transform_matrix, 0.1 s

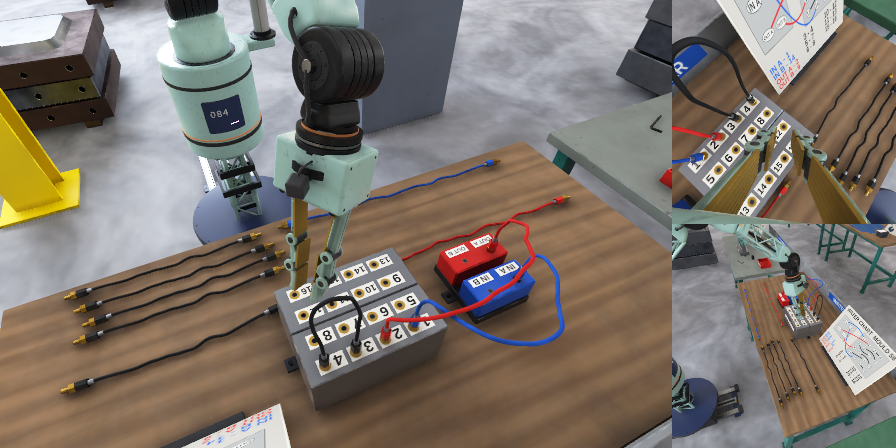R 989 -17 179, 18 -26 -95, -86 -51 -2, 30. Base. Camera 1355 -116 721, -63 26 -73, 41 91 -3
matrix: 0.478 -0.860 0.180 0.989 -0.819 -0.510 -0.264 -0.017 0.319 -0.021 -0.947 0.179; gripper: 0.030
base: 0.000 0.000 0.000

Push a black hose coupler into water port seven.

matrix: 0.354 -0.934 0.045 0.966 -0.931 -0.357 -0.080 -0.051 0.090 -0.013 -0.996 0.177
